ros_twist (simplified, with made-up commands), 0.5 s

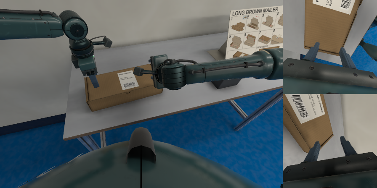R 535 -48 152, 81 19 -55, 53 15 83, 60. L 489 187 142, 5 0 -100, -94 -33 -5, 60. Base. Head 0 50. Camera 106 0 500, 64 0 -77, 0 -100 0

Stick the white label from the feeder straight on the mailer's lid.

right_twist: {linear: {x: 0.128, y: -0.175, z: -0.002}, angular: {x: -0.13, y: 0.65, z: 0.14}}
right_gripper: {position: 0.060}
left_twist: {linear: {x: -0.065, y: 0.189, z: 0.038}, angular: {x: -0.03, y: 0.07, z: 0.00}}
left_gripper: {position: 0.060}
cmd_vel: {linear: {x: 0.000, y: 0.000}, angular: {z: 0.000}}
head: {pan: 0.00, tilt: 0.00}
